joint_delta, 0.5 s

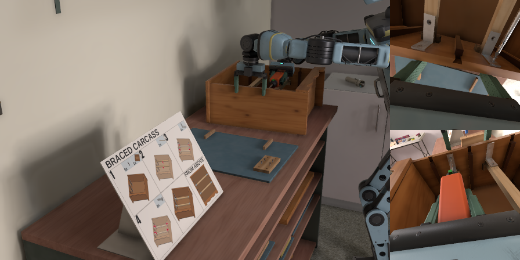R joints 93 41 -85 97 -56 28 -52, 539 -19 174, 19 90 -39, 98 -21 0, 42. L joints 115 15 -97 50 -82 89 -67, 641 158 176, 1 0 -100, -98 20 -1, 110. Torso joints 466. Base. Camera 451 2079 750, 21 -91 -36, -98 -21 -2

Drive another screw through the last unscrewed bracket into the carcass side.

R502495497500497494505490 L500499501501502500503500 B500500500
